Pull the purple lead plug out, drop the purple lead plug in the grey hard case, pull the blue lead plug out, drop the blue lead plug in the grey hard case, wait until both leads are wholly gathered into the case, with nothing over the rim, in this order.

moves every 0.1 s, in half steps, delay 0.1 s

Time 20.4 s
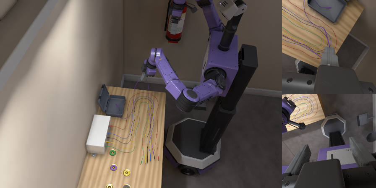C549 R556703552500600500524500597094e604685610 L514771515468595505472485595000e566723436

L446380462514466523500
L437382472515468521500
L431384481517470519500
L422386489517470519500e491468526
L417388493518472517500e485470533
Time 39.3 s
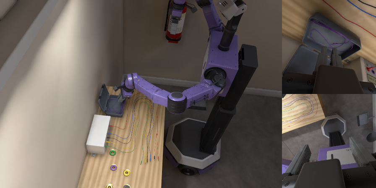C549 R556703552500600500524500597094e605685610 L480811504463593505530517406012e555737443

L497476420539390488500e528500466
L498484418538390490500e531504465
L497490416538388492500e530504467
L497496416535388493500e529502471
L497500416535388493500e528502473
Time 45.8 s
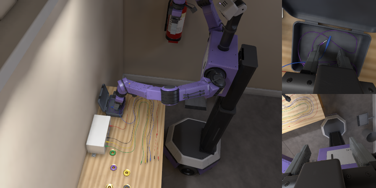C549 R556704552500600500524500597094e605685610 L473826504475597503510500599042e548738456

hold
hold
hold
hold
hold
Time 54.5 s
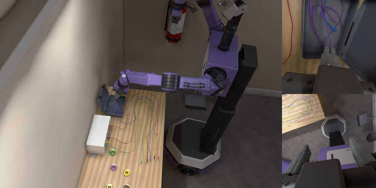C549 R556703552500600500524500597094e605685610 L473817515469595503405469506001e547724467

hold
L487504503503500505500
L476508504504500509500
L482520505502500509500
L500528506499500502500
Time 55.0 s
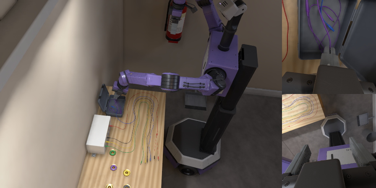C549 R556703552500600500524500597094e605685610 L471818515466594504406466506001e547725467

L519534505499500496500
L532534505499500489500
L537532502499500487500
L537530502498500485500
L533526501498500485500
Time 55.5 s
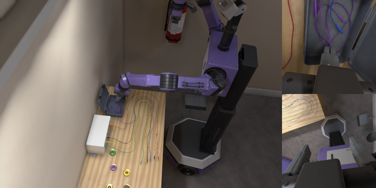C549 R556703552500600500524500597094e605685610 L475825516470595503405470506001e546726469

L529520502500500485500e497514495
L518512501e498512493
L511506499
hold
hold
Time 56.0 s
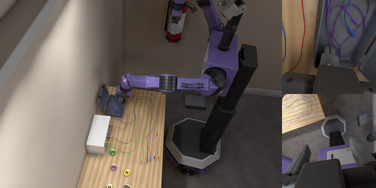C549 R556703552500600500524500597094e605685610 L480828516478597503403477506001e545729468

hold
hold
hold
hold
hold
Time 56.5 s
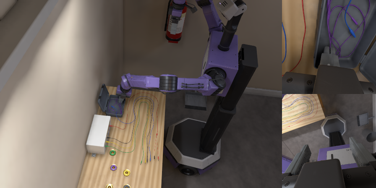C549 R556703552500600500524500597094e605685610 L480828516478597503403477506001e545729468

hold
hold
hold
hold
hold
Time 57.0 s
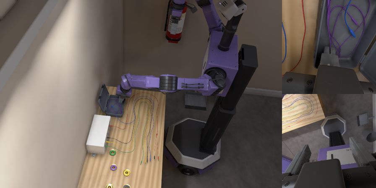C549 R556703552500600500524500597094e605685610 L480828516478597503403477506001e545729468

hold
hold
hold
hold
hold
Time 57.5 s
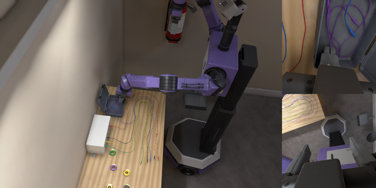C549 R556703552500600500524500597094e605685610 L480828516478597503403477506001e545729468

hold
hold
hold
hold
hold
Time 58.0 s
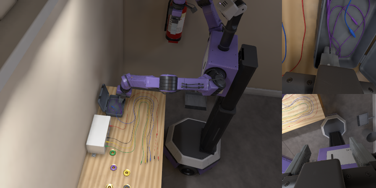C549 R556703552500600500524500597094e605685610 L480828516478597503403477506001e545729468

hold
L499500502498500499514
L498496501498502499513
L501472502497506497500
L510446503495512495497
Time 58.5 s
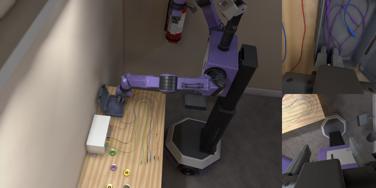C549 R556703552500600500524500597094e605685610 L480828516478597502403478507014e545729469

L523430508494524492493
L538432513492538492500e517470476
L557448518491556489510e516478471
L573460522489572489500e515486469
L586470528487584486500e513488475
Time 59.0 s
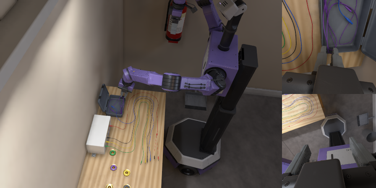C549 R556703552500600500524500597094e604685610 L487816519483599502406484531014e548723465

L591476532487590486500e512490480
L589486531487592486500e508494486
L583498529489592487500e503504490
L575514529491594489500e495516495
L567526529495594488500e490528497
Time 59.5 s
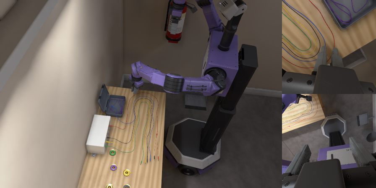C549 R556703552500600500524500597094e605685610 L504812525493600501444496583014e550721461

L562534530497594489500e489528501
L556536528497588489500e488530507
L540526520498562493500
hold
L507504504
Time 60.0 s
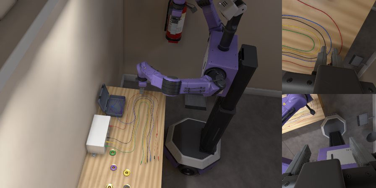C549 R556703552500600500524500597094e605685610 L516818530500600500500500600014e548726461

hold
hold
hold
L513522506500506500494
L524544509500512500500
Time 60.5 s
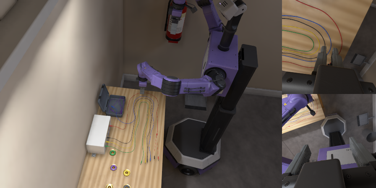C549 R556703552500600500524500597094e605685610 L516819530500600500502500600014e548727462

L532558511500514500500
L526554509500512500500e490526507
L519542505
L512530503502504501500
L504522501
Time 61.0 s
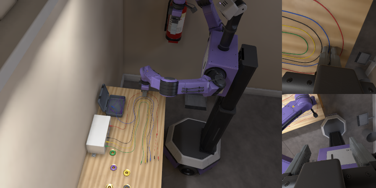C549 R556703552500600500524500597094e604685610 L521829532500600500510500600007e546731464

L502516501
hold
L500504500
hold
L500502500500500500493
hold
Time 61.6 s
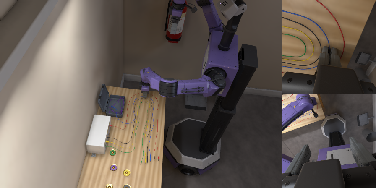C549 R556703552500600500524500597094e604685610 L522831532500600500510500599007e545732464

hold
hold
L500496500
L500488500
L500470494
L497452481
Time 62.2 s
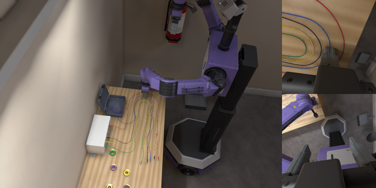C549 R556703552500600500524500597094e604685610 L522831532500600500510500599001e545732464

L499450475e518480466
L499466481
L501484490
hold
L500500500
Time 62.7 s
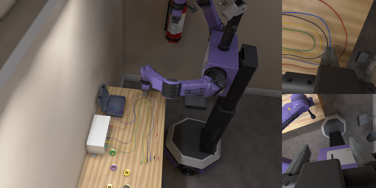C549 R556703552500600500524500597094e604685610 L522823528500600501510499599001e548729459

hold
L500494500500498500500
L502456494500488506500
L501414488503476513500e532452467
L503382482505466520500e548436453
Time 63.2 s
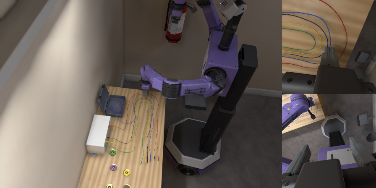C549 R556703552500600500524500597094e604685610 L522822528500600500509500600001e549728459

L502370480504464522500e554440449
L496368476506464522500
L489370472506464522500
L476374466509466521500
L470376460509466521500e559470454
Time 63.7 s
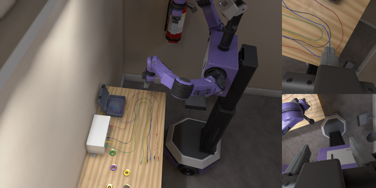C549 R556703552500600500524500597094e605685610 L521796524484599503485495599001e560715448

L462376456511468522500e554482455
L459376455510468524500e551486458
L455376454510470524500e547488465
L454378456511470522500e541488472
L449380459512470522500
